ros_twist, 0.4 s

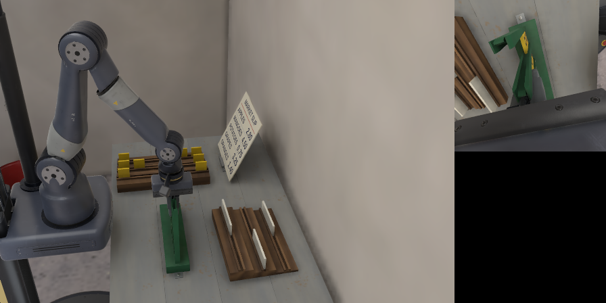R 359 -71 177, 0 0 -100, -100 0 0, 5. Base. Camera 295 -1202 1135, 16 82 -55, 98 -18 2

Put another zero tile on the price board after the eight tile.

twist: {linear: {x: 0.000, y: 0.000, z: -0.004}, angular: {x: 0.00, y: 0.00, z: 0.00}}
gripper: {position: 0.022}
cmd_vel: {linear: {x: 0.000, y: 0.000}, angular: {z: 0.000}}
